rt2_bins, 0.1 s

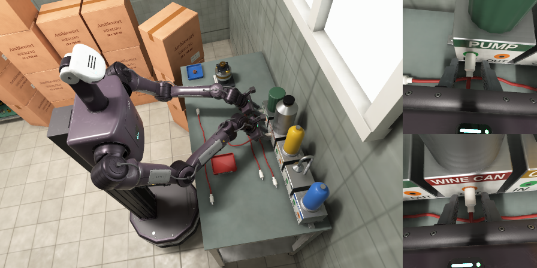R 706 42 56, 66 -1 -75, 0 -100 1, 38. L 702 198 60, 68 -1 -73, -1 -100 0, 38. Base. Camera 429 -625 1198, -4 54 -84, 98 -13 -13

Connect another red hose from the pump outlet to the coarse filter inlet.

0 121 125 136 128 128 126 167 121 130 135 128 127 131 167 128 128 128
